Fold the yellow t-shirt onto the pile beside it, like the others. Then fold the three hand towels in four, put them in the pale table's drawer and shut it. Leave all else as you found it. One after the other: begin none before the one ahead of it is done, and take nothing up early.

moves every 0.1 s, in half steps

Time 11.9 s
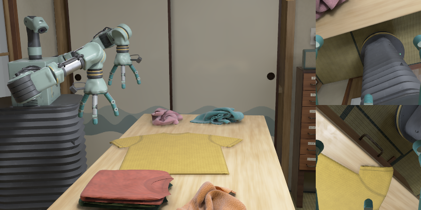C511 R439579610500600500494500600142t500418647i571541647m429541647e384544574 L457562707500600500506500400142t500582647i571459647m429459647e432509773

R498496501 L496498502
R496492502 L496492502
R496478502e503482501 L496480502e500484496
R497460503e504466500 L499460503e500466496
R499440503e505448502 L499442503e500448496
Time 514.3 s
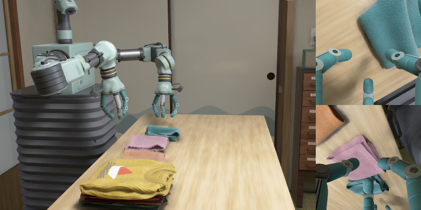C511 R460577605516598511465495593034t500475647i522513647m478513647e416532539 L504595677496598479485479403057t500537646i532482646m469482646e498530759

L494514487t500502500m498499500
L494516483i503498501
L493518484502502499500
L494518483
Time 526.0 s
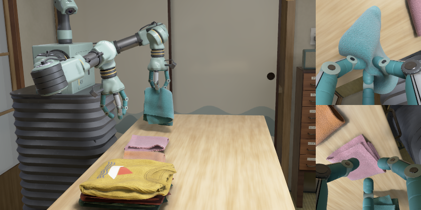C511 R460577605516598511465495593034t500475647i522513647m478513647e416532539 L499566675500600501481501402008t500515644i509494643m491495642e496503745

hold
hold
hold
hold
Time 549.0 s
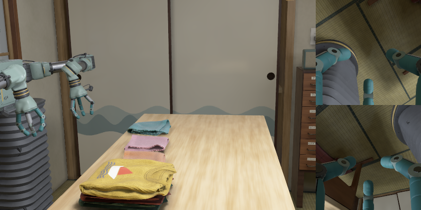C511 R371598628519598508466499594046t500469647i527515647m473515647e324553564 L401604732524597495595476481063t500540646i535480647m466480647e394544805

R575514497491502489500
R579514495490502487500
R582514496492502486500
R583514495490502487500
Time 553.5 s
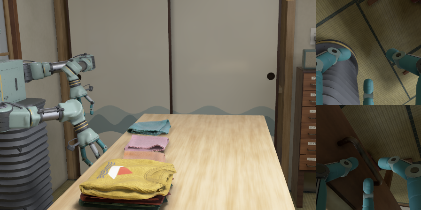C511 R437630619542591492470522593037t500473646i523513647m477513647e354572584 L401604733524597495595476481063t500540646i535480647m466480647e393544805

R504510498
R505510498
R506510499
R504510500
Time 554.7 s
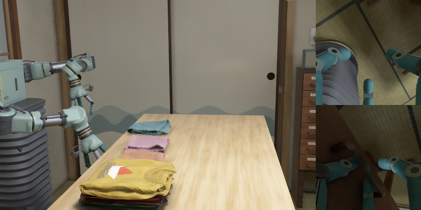C511 R441637618542591493470522593037t500473646i523513647m477513647e356576587 L401604733524597495595476481063t500540646i535480647m466480647e393544805

R500502500
hold
hold
R498498501
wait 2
Rt500501500i498498499m503498499 L498498501
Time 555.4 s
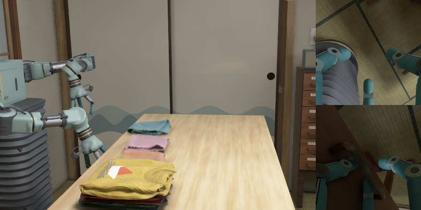C511 R441638618542591492470522593037t500473646i523513647m477513647e356576587 L401604733524597495595476481063t500540646i535480647m466480647e393544805

Rt500508498i490494496m510494496
R496498500t500502500i497498499m503498499
Rt500508497i491495496m509495496
Rt500498501i503502502m497502502
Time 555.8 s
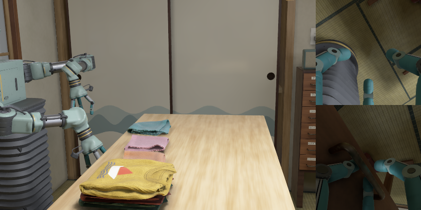C511 R441638618542591492470522593024t500478645i517510644m484509644e356576587 L401604733524597495595476481063t500540646i535480647m466480647e393544805

Rt500503499i497498499m503498499
Rt500499502i502501503m498501503
Rt500501500i498499500m502499500
Rt500509497i489494495m511494495
Rt500501500i499499500m502499500
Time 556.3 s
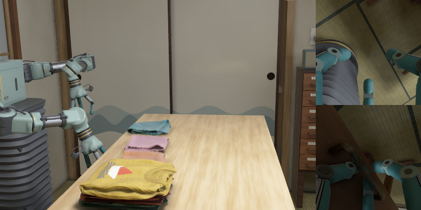C511 R441638618542591492470522593012t500484644i511506643m489506644e356576587 L401604733524597495595476481063t500540646i535480647m466480647e393544805

R496498502t500506498i493496497m508496497
Ri497498499m504498498
Rt500504499
Rt500506498i494497497m507496496
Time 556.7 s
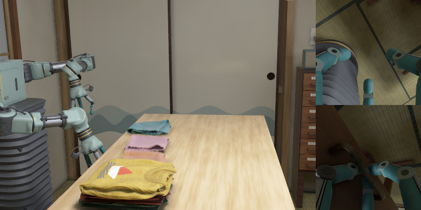C511 R441638618542591492470522593006t500486644i508504642m491504643e356576587 L401604733524597495595476481063t500540646i535480647m466480647e393544805

Rt500508497i492495496m511495495
Rt500511495i489494493m514493492
Rt500511494i487493492m515493491
Rt500514493i484492489m517492488
Rt500515492i481491487m520491486
hold
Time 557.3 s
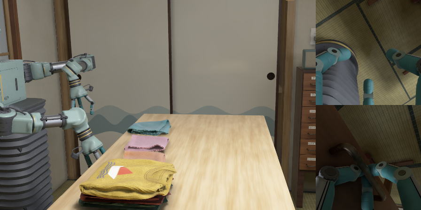C511 R441638618542591492470522593000t500491643i505502642m495501642e356576587 L401604733524597495595476481063t500540646i535480647m466480647e393544805

Rt500515491i481490486
R495496502t500496504i504504505m496504505
Rt500498504i503503505m498503505
Rt500500503i506505504m500503504
Rt500504500m503500501
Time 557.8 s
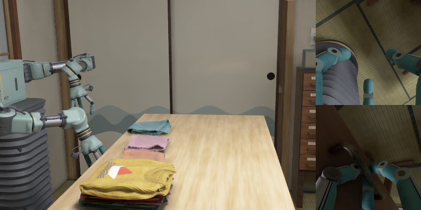C511 R440638618542591492470522593005t500488648i510505646m492504647e356576587 L401604733524597495595476481063t500540646i535480647m466480647e393544805

Rt500507499m504498499
Rt500507499m504498499
Rt500508496i491495496m509495495
R493498503t500516490i479488488m520489486
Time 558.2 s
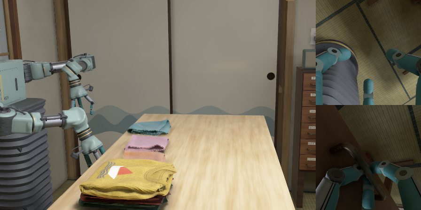C511 R441638618542591492470522593000t500492647i508504645m495503647e356576587 L401604733524597495595476481063t500540646i535480647m466480647e393544805

R490498502t500524484i472484479m528484476
R488498503m528484475
R486498504t500523485m528484476
R485498505
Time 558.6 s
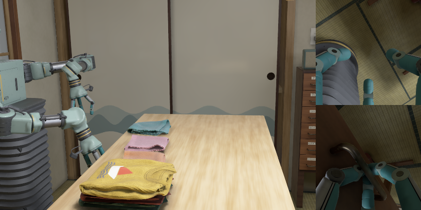C511 R440638618542591492470522593000t500493646i506502644m496502646e355576586 L401604733524597495595476481063t500540646i535480647m466480647e393544805

R480498505
R480498505
R480498505
R481498506
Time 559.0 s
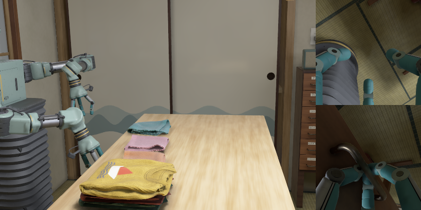C511 R438638619542590492470522593000t500493646i506502644m496502646e354576585 L401604733524597495595476481063t500540646i535480647m466480647e393544805

R480498505
R480498505
R480498505
R482498504
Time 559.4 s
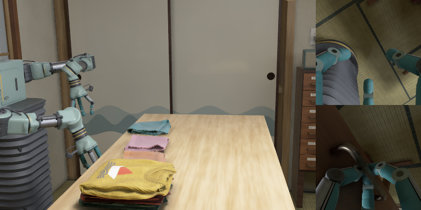C511 R435638619542591492470522593000t500493646i506502644m496502646e353576584 L401604733524597495595476481063t500540646i535480647m466480647e393544805

R483498506
R483498506
R480498505
R480498505
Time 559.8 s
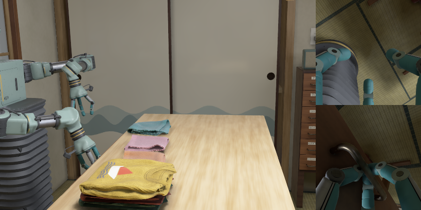C511 R433638620542590492470522593000t500493646i506502644m496502646e351576583 L401604733524597495595476481063t500540646i535480647m466480647e393544805

R480498505
R483498506
R485498505
R486498504
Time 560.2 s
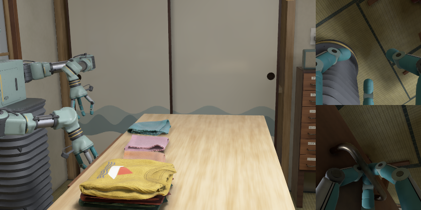C511 R431638620542591492470522593000t500493646i506502644m496502646e350576582 L401604733524597495595476481063t500540646i535480647m466480647e393544805

hold
hold
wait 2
R493496503
R491496504
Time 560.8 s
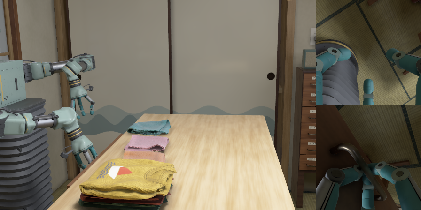C511 R430638620542591492470522593000t500493646i506502644m496502646e350576582 L401604733524597495595476481063t500540646i535480647m466480647e393544805

R486498504
R485498505
R482498504
R480498505
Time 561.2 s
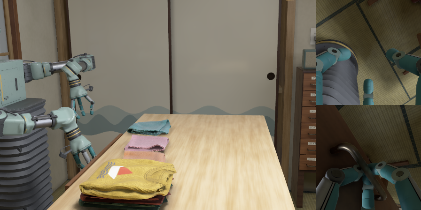C511 R428638620542591492470522593000t500493646i506502644m496502646e349576581 L401604733524597495595476481063t500540646i535480647m466480647e393544805

R480498505
R478498505
R480498505
R480498505
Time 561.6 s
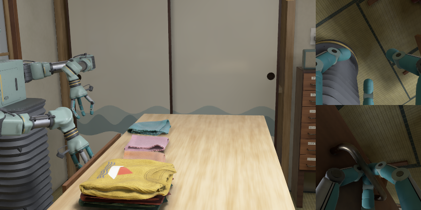C511 R426638621542591492470522593000t500493646i506502644m496502646e348576580 L401604733524597495595476481063t500540646i535480647m466480647e393544805

R480498505
R478498505501500502500
R478498505
R478498505
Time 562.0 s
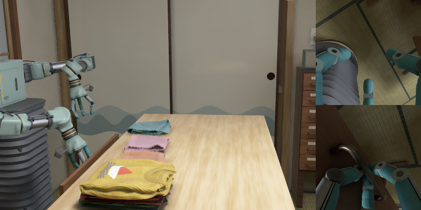C511 R423638621541591493469521593000t500493646i506502644m496502646e347576579 L401604733524597495595476481063t500540646i535480647m466480647e393544805

R480498505
R480496505
R480496505
R480498505
